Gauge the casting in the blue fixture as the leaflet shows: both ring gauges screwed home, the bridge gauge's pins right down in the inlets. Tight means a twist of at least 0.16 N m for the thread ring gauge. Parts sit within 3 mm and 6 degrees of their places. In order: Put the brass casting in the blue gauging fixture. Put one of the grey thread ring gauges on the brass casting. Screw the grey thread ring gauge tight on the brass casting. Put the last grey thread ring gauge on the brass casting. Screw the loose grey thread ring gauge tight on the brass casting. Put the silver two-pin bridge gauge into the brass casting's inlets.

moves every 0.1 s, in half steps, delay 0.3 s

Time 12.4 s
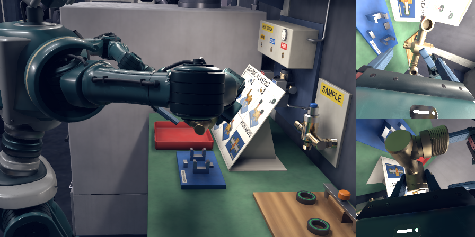C520 R526594503489565576419450530047e510544391 L511587507581550470547413483110e437558593

R500496500502500502500
R500496498
hold
hold
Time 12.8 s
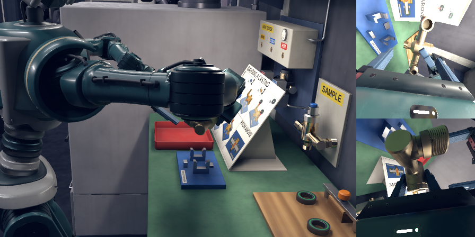C520 R526594503489565576419450530047e510544391 L511587507581550470547413483110e437558593

hold
L529510489502498500500
L557520476502496500500
L566530472
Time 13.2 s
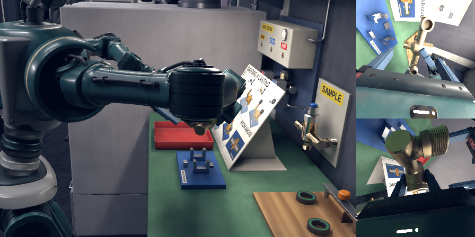C520 R526594503488564576419450530047e509544391 L511587507581550470547413482110e437558593

L561534477
L548530484
L536524488
L525516490
